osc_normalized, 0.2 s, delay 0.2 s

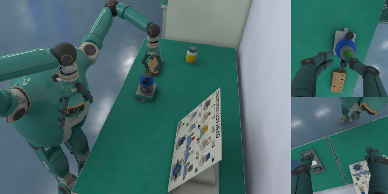R 322 -187 395, 0 0 -100, 0 100 0, 126, tips 0 -75 146, 12 74 147, -12 74 147. L 300 473 191, 0 -1 -100, -93 -37 0, 27, tips 0 22 145, 12 -21 146, -12 -22 146. Base. Camera 867 -711 1067, -35 69 -64, 88 47 3

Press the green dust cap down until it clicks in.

[0.000, 0.000, 0.000, 0.000, 0.000, 0.000, -1.00, 0.000, 0.000, 0.000, 0.000, 0.000, 0.000, 0.000, 0.000, 0.000, 0.000, 0.000, -0.014, 0.000, 0.000, 0.000, 0.58, 0.000, 0.000, 0.000, 0.000, 0.000, 0.000, 0.000, 0.000, 0.000, 0.000, 0.000, 0.000]
